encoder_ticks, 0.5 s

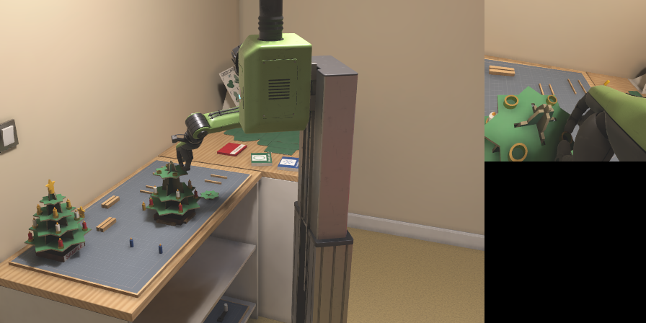R joints -30 44 130 -95 99, 285 -390 190, 3 1 -100, 28 -96 0, 4, tips 18 33 107, 18 60 109, 7 45 63, -10 44 55. Torso joints 889. Base. Camera 325 1392 949, -13 -92 -38, -99 14 -1
1704,2548,3522,970,3174,4,18,33,107,18,60,109,7,45,63,-10,44,55,889,0,0,2048

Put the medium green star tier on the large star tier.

1705,2550,3528,963,3175,0,21,58,90,24,35,88,7,45,63,-10,44,55,851,0,0,2048
